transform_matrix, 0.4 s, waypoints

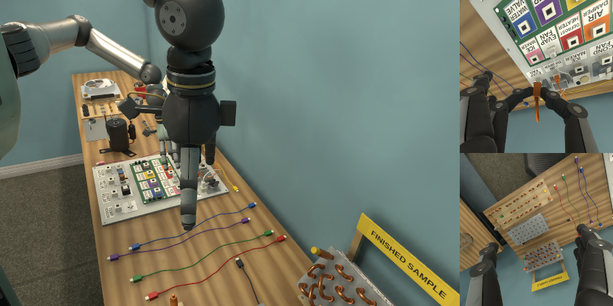R 540 -146 522, 0 0 -100, 0 100 0, 126, tips 0 -75 145, 23 74 147, 0 74 147, -23 74 147. L 423 475 169, 27 -10 -96, 13 99 -7, 6, tips 0 14 144, 23 -78 145, 0 -10 145, -23 -78 145. Base. Camera 574 -517 807, 4 85 -53, 100 -2 5
right matrix: -1.000 0.001 -0.002 0.540 0.001 1.000 -0.001 -0.146 0.002 -0.001 -1.000 0.522; gripper: 0.126; thumb: 0.000 -0.075 0.145; index: 0.023 0.074 0.147; middle: 0.000 0.074 0.147; ring: -0.023 0.074 0.147
left matrix: -0.954 0.128 0.271 0.423 0.103 0.989 -0.104 0.475 -0.281 -0.071 -0.957 0.169; gripper: 0.006; thumb: 0.000 0.014 0.144; index: 0.023 -0.078 0.145; middle: 0.000 -0.010 0.145; ring: -0.023 -0.078 0.145
base: 0.000 0.000 0.000

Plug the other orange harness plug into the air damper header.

right matrix: -1.000 0.001 -0.002 0.540 0.001 1.000 0.000 -0.146 0.002 0.000 -1.000 0.522
left matrix: -0.770 0.490 0.408 0.398 0.401 0.870 -0.288 0.527 -0.496 -0.058 -0.866 0.163; gripper: 0.000; thumb: 0.000 -0.007 0.134; index: 0.023 -0.076 0.146; middle: 0.000 0.021 0.127; ring: -0.023 -0.076 0.146
